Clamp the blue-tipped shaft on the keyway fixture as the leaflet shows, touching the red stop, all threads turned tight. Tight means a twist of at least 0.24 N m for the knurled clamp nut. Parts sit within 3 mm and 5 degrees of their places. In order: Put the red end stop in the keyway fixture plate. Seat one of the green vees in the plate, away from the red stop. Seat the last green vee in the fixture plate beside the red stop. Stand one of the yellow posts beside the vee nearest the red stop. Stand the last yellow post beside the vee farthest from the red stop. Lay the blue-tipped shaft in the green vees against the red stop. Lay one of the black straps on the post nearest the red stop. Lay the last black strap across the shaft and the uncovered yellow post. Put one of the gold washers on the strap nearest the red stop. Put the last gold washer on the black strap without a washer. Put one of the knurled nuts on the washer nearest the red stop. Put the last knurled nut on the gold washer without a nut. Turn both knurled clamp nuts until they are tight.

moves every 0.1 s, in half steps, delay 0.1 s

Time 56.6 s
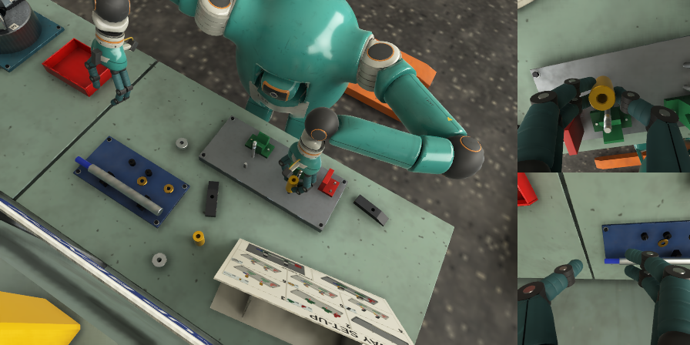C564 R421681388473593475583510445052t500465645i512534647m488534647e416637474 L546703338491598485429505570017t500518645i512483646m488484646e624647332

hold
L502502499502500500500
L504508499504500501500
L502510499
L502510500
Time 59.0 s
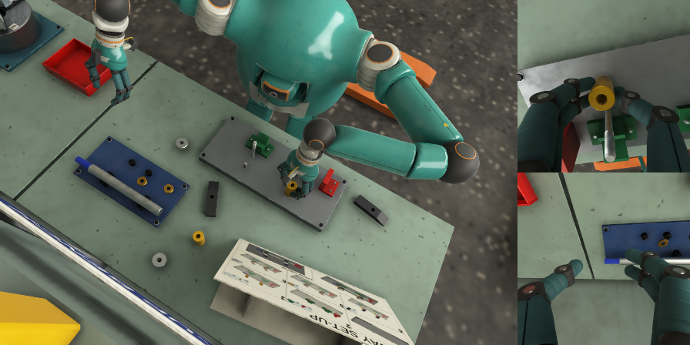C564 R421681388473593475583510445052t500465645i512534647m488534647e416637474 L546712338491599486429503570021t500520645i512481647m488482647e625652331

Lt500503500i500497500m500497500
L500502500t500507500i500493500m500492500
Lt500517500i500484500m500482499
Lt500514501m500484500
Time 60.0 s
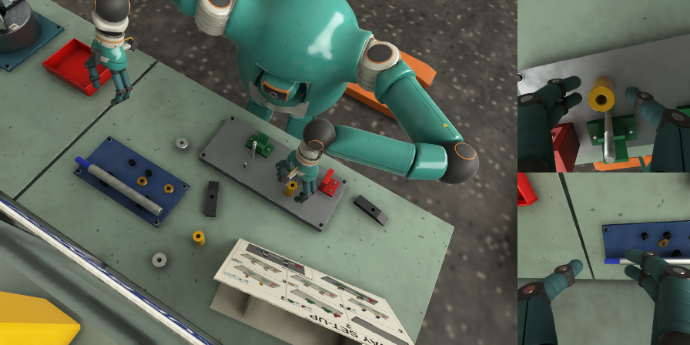C564 R421681388473593475583510445052t500465645i512534647m488534647e416637474 L546713338491599486429503570055t500536646i512464646m488464647e625652331

L500486500
L500460500
L489432493499500504500
L468416481494500507500e483460502
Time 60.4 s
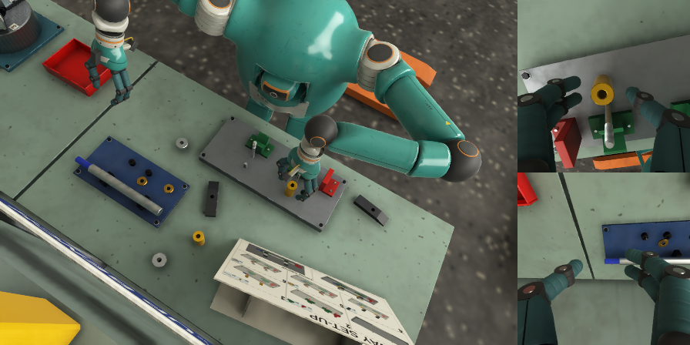C564 R421681388473593475583510445052t500465645i512534647m488534647e416637474 L545705337489598486429502570055t500536646i512464646m488464647e625649332

L443422467486498513500e468460498
L419444454478498521500e456478493
L404468446479498526500
L398482441486498521500
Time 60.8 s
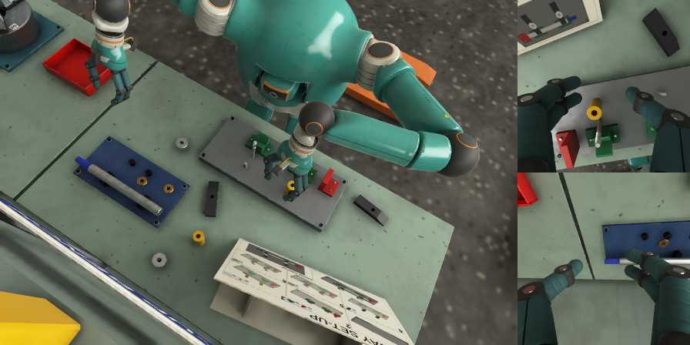C564 R421681388473593475583510445052t500465645i512534647m488534647e416637474 L530692328477594474428502569055t500536646i512464646m488464647e616644330

L394494438492498514500
L394506440496498509500
L396516440499498506500
L396524440501498502500
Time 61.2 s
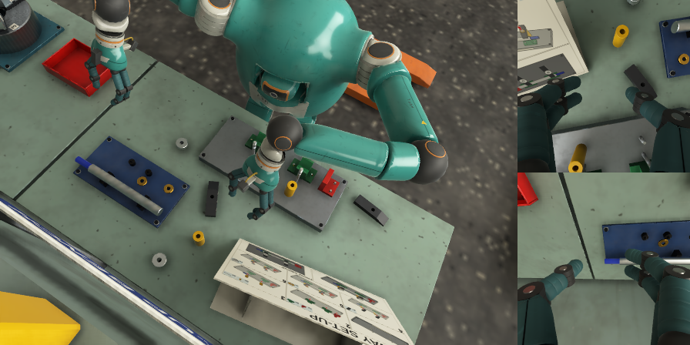C564 R421681388473593475583510445052t500465645i512534647m488534647e416637474 L507692315471591470427499568055t500536646i512464646m488464647e598648328

L400536441500496498500
L408552447
L428560461496498499500
L457558476496498501500
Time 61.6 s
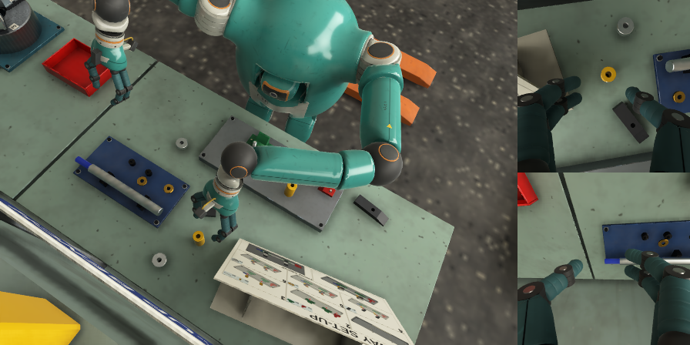C564 R421681388473593475583510445052t500465645i512534647m488534647e416637474 L488702303473591470425500566055t500536646i512464646m488464647e578654329

L480544489497500503500
L495524495
hold
hold
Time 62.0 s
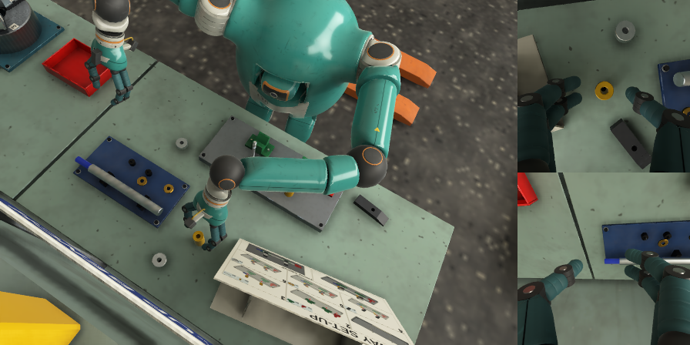C564 R421681388473593475583510445052t500465645i512534647m488534647e416637474 L486708302472591469425500566055t500536646i512464646m488464647e576657329

hold
L500516502t500494499i500505500m500505500
L499532504
L499540504i500505500m500505500
L498536501t500495500i500505500m500505500
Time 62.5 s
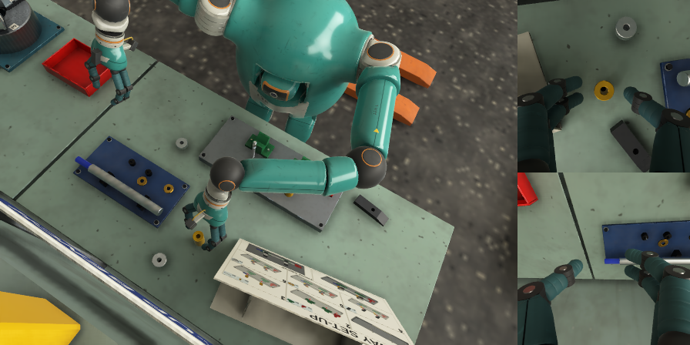C564 R421681388473593475583510445052t500465645i512534647m488534647e416637474 L486712302472591469425500566047t500532645i512468647m488468647e576660329

L498532501i500505500m500505500
L498526500t500496500i500505500m500505500
L500516500t500496500i500505500m500505500
Lt500496500i500505500m500505500
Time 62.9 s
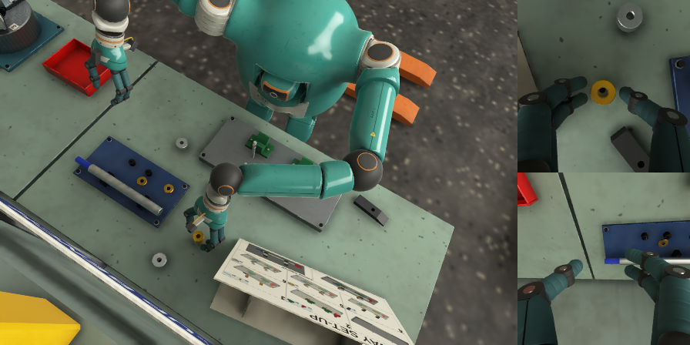C564 R421681388473593475583510445052t500465645i512534647m488534647e416637474 L485718302472591468425500566037t500527645i512473647m488473647e576663329

Lt500496500i500505500m500505500
Lt500496500i500505500m500505500
Lt500496500i500505500m500505500
Lt500496500i500505500m500505500
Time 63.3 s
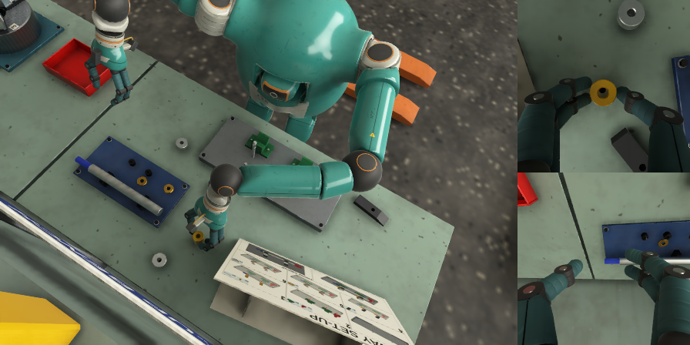C564 R421681388473593475583510445052t500465645i512534647m488534647e416637474 L485719302472591468425500566026t500522645i512479647m488479647e576663329

Lt500496500i500505500m500505500
Lt500500501i500501500m500501500
Lt500488495i500510496m500509496
Lt500475488i500519492m500519492
L500496500t500467481i500526488m500525488
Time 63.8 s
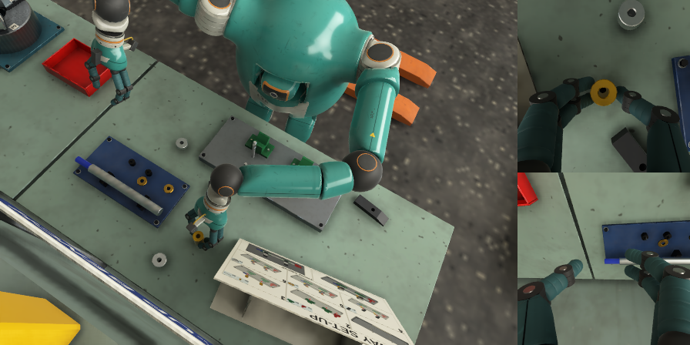C564 R421681388473593475583510445052t500465645i512534647m488534647e416637474 L486719302472591468425500566020t500520645i512482646m488483646e576663329

L502472500t500469483
L506448508500498500500i500526488m500525488
L520434536501496502500
L536438569503494505500e539458494
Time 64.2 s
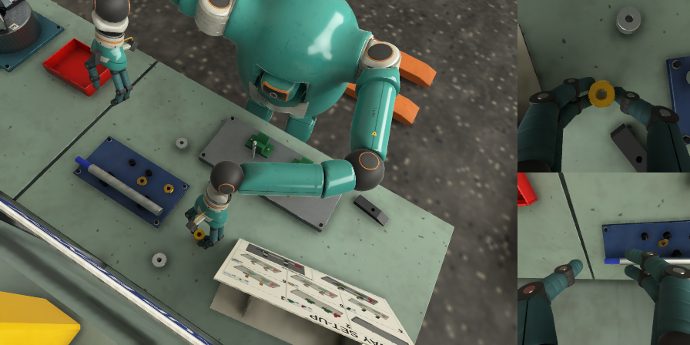C564 R421681388473593475583510445052t500465645i512534647m488534647e416637474 L486712304472591468425500566018t500517644i512482646m488483646e578658329

L550448587508494508500e556464492
L555460593512494511500
L556474597512492509500
L555478599512490503500
